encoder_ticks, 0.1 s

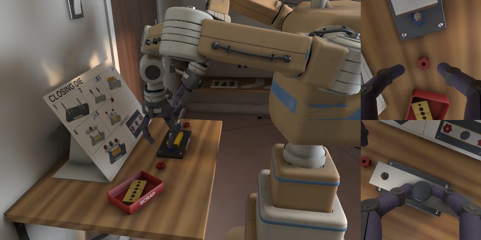R joints 118 0 -113 109 -59 -13 -92, 429 -26 911, 47 17 -87, 35 -94 0, 20, tips 0 -18 145, 0 19 146. L joints 106 10 -110 80 -70 18 149, 444 120 867, 0 -9 -100, -98 21 -2, 45, tips 0 31 146, 0 -31 146. Torso joints 439. Base. Camera 211 863 1301, 20 -88 -43, -98 -20 -4
3394,2052,762,3291,1374,1905,999,20,0,-18,145,0,19,146,3254,2164,799,2960,1253,2251,3745,45,0,31,146,0,-31,146,439,0,0,2048

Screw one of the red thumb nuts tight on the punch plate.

3375,2014,761,3256,1376,1896,1003,5,0,9,131,0,-21,122,3232,2133,757,2925,1246,2238,3702,45,0,31,146,0,-31,146,438,0,0,2048
